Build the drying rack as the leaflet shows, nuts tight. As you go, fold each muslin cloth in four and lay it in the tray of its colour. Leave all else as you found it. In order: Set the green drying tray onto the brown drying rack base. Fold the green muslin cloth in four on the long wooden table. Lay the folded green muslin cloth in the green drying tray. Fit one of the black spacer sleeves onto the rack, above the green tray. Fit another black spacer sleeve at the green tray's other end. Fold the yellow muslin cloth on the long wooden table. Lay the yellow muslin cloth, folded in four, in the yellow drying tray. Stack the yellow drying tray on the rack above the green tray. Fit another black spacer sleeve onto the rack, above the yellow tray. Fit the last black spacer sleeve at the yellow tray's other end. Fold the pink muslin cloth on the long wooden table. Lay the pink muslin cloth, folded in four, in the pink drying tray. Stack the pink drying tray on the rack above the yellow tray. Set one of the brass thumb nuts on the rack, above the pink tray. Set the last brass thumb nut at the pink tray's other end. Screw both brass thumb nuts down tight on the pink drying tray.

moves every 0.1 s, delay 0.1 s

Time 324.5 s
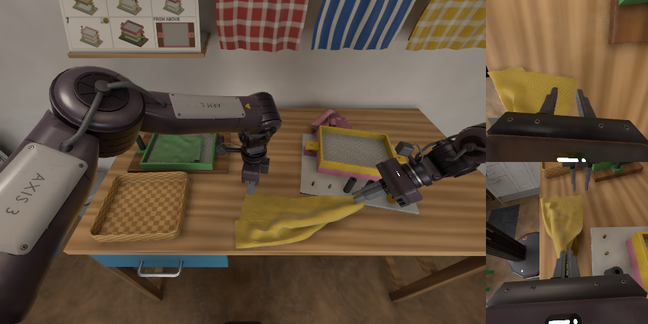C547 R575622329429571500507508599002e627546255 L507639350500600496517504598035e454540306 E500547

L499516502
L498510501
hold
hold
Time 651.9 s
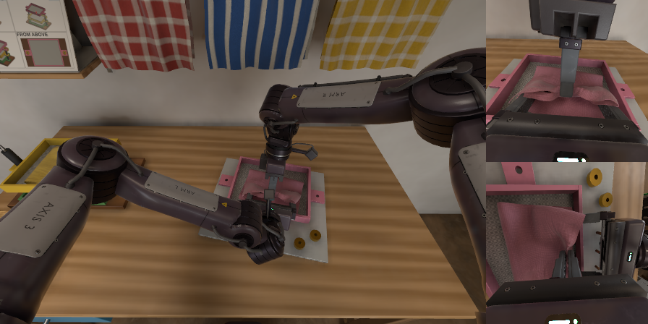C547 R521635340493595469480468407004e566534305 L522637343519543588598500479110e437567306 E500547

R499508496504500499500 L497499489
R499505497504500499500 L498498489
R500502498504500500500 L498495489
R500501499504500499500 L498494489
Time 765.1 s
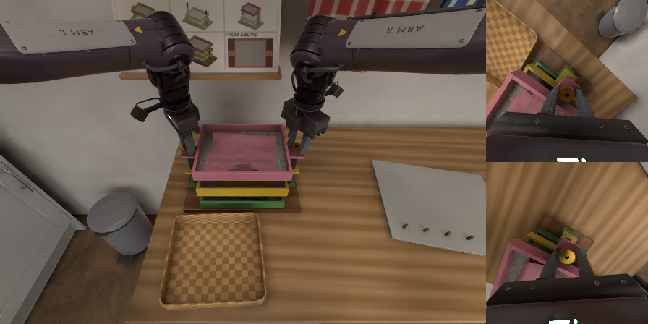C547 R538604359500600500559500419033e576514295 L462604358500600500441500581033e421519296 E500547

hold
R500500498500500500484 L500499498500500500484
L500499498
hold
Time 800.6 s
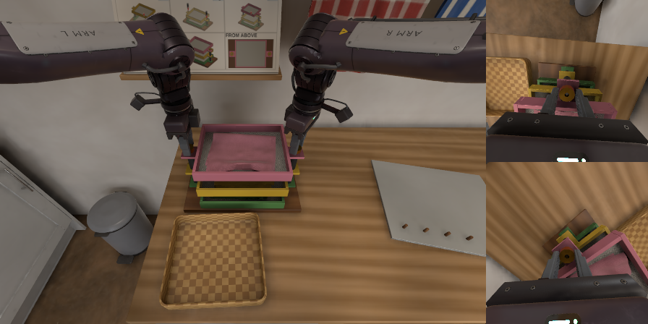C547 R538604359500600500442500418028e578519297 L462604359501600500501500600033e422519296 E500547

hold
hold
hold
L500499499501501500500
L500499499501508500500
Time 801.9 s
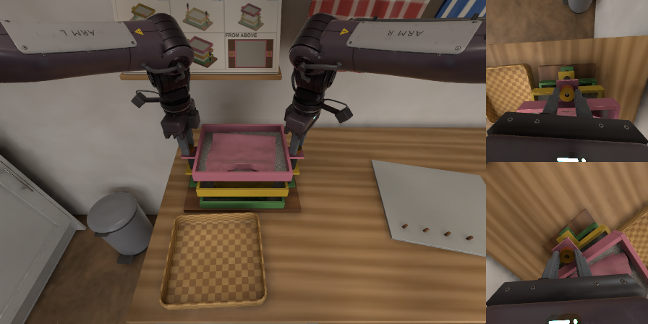C547 R538604359500600501442501419030e578519297 L462604358501600500514500599028e422518296 E500547

hold
L500500498
hold
hold
R500495498 L500495498
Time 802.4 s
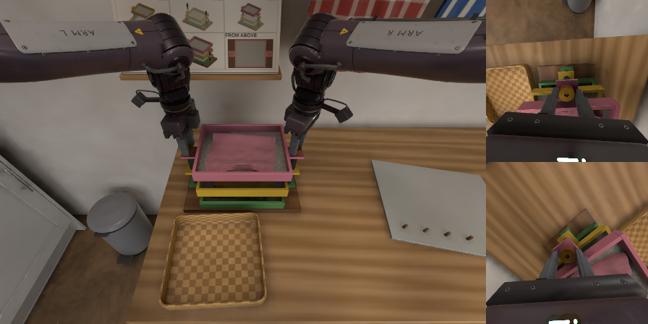C547 R538604359500600501442500418033e578519297 L462604358501600500514500599033e422518296 E500547

R500490498 L500490498
R500485498 L500485499
R500482498e491490497 L500482499
R500480498e489486495 L500479498e509489497
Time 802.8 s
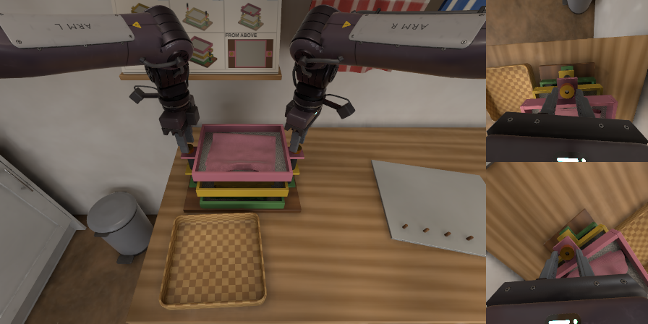C547 R538601359500600501442501419033e578517296 L462601358501600500514500599033e422517295 E500547

R501478496500500500513e492487495 L499478496500500501513e508487495
R505480488e503489492 L496480488e499485490
R509484479500500500530e512488487 L491484478500500500530e488485485
R512486472e518489484 L488486471e480489482
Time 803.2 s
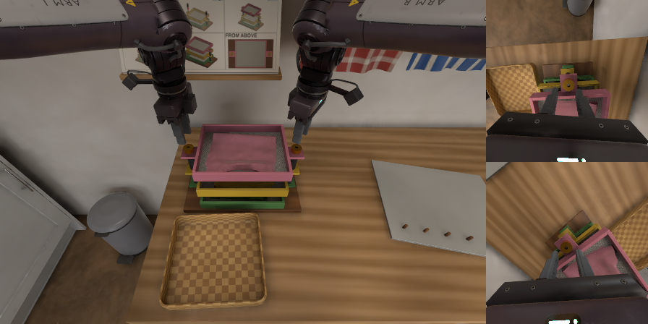C547 R538593358500600501442501418033e578511292 L461593357500600500515500599033e423511291 E500547

R513487468500500500540e521491482 L486488468500500500533e476493482
R513491467e520489479 L485492467e475496482
R514495467500500500525e520490479 L485495467500500500518e477495480
R514497466e522496480 L485497466e478496479
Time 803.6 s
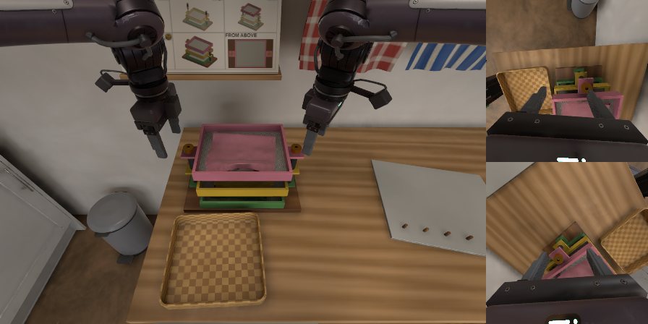C547 R544587344500600501442501418078e588505283 L455587344500600501515499599078e411506282 E500547

R515497466499500500512 L486497466500500500513e478499480
R514497469 L487498468
R513498472500500500506 L488498472499500500506
R510499478 L490499478
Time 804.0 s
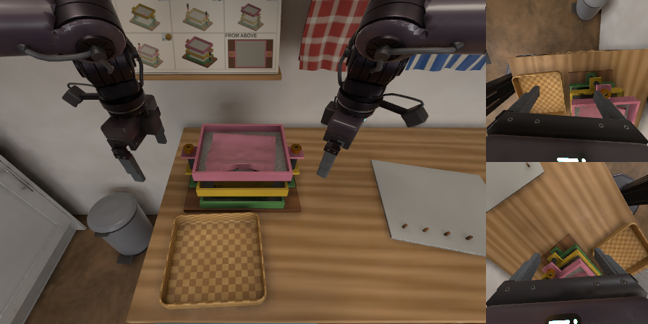C547 R550586330500600501442500418104e599504273 L449586330500600501514499599104e400506272 E500547

R507499484 L493499484
R504499491 L496499491
L499499496
hold
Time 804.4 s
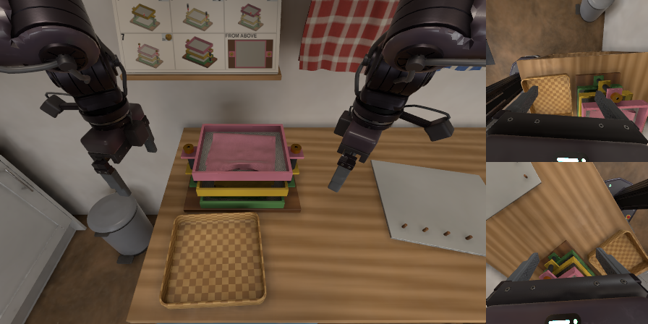C547 R553585323500600501442501418110e605506268 L445586323500600500514500599110e395507268 E500547

hold
hold
hold
hold
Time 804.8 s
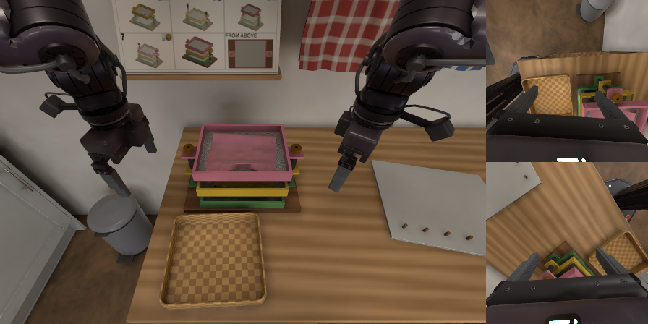C547 R553586323500600501442500418110e605506268 L446586322500600500515500599110e395507268 E500547

hold
hold
hold
hold
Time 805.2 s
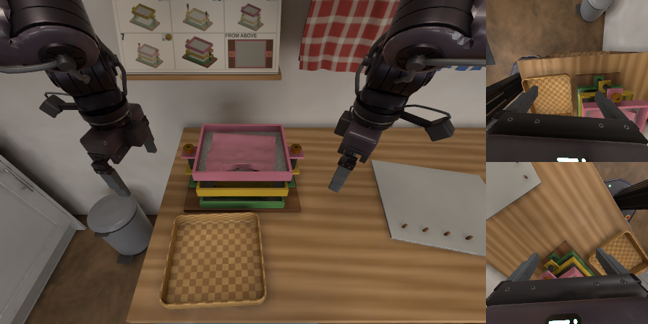C547 R553585323500600501442500418110e604506268 L446586323500600500515500599110e395507268 E500547

hold
hold
hold
hold
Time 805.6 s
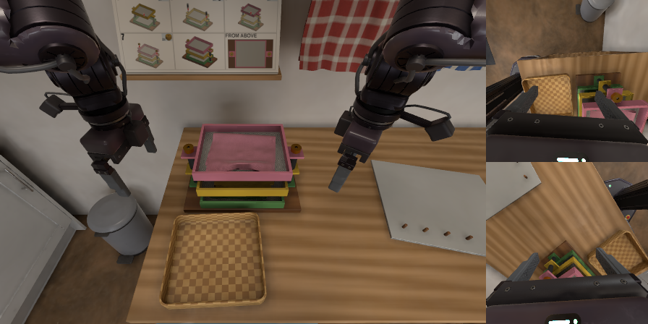C547 R553585323500600501442500418110e604506268 L446586323500600500515500599110e395507268 E500547

done
